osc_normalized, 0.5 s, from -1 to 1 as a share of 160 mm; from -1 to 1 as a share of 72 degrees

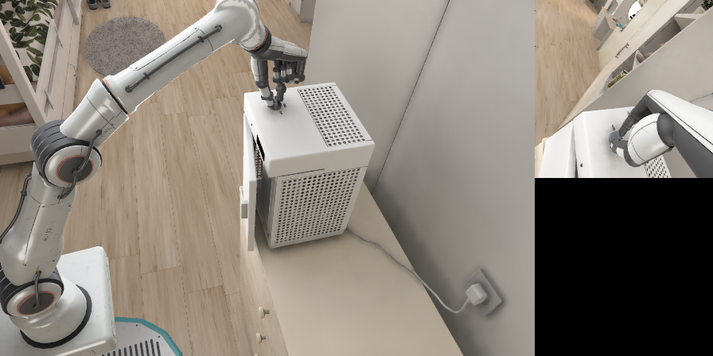R 720 210 427, 12 -17 -98, 79 61 0, 3, tips 30 47 176, 23 80 177, 10 64 88, -14 61 79, -32 60 72. Camera 385 -548 1031, 26 62 -74, 94 -34 5

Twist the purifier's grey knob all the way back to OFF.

[0.012, -0.011, 0.006, 0.001, -0.006, -0.006, 1.00, -0.022, 0.002, 0.001, 0.000, 0.000, 0.000, 0.000, 0.000, 0.000, 0.000, 0.000, 0.000, 0.000, 0.000, 0.000]
